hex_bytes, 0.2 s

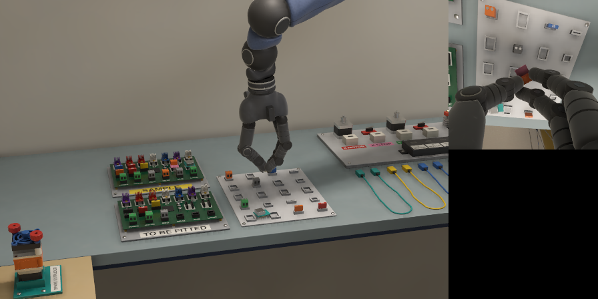R 92 696 1569, 8 100 3, 94 -8 34, 0, tips 0 -11 175, 15 17 179, -15 -2 173. Base. Camera 774, 0 39 92, 100 1 0

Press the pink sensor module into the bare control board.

7DC7307F27D779DC35FFF800800800800800800800800800800800800
